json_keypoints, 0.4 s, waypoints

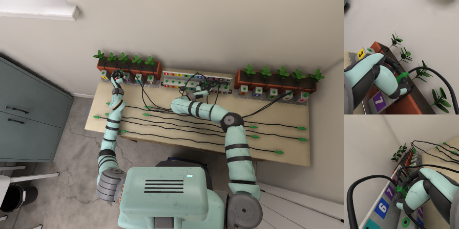R 628 -57 88, 97 -14 -21, -14 -99 0, 2, tips 14 28 90, 15 49 91, 5 37 53. L 629 417 107, 92 -39 0, -39 -92 5, 2, tips 14 -28 90, 15 -48 91, 6 -38 52. Base. Camera 195 -36 940, 25 15 -96, 18 -98 -10
{"right": {"points": [511.8, -40.2, 112.9, 629.6, -45.9, 87.9, 626.3, -68.2, 87.8], "thumb": [14.4, 27.9, 89.7], "index": [15.3, 48.6, 91.3], "middle": [5.3, 37.4, 52.6]}, "left": {"points": [518.7, 463.5, 106.7, 624.8, 406.4, 107.7, 633.5, 427.0, 106.6], "thumb": [14.4, -27.9, 89.7], "index": [15.3, -48.3, 91.5], "middle": [5.5, -37.8, 52.4]}, "base": [0.0, 0.0, 0.000]}

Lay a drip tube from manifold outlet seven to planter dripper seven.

{"right": {"points": [515.2, -40.9, 108.2, 633.1, -47.4, 84.5, 630.3, -67.2, 84.5], "thumb": [16.0, 40.2, 83.5], "index": [18.1, 36.0, 83.5], "middle": [5.3, 37.5, 52.5]}, "left": {"points": [519.6, 460.9, 98.7, 626.3, 405.8, 106.5, 634.1, 424.2, 105.5], "thumb": [15.3, -39.8, 83.7], "index": [18.2, -36.1, 84.0], "middle": [5.5, -37.8, 52.3]}}
